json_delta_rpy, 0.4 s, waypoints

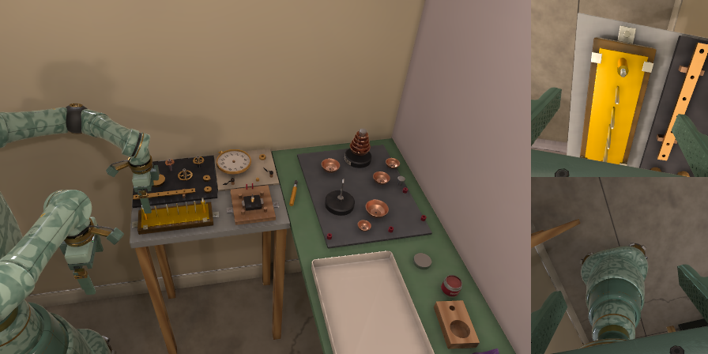R 395 -116 263, 0 0 -100, 0 -100 0, 110. L 474 242 129, 0 0 -100, 0 100 0, 110. Base. Camera 726 -785 1168, 8 72 -69, 99 -11 0

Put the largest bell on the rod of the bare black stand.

{"right": {"position": {"x": 0.1, "y": -0.4, "z": 0.1}}, "left": {"position": {"x": 0.0, "y": -0.3, "z": 0.2}}, "base": {"forward": 39.2, "left": -7.5, "turn_left": -1.6}}
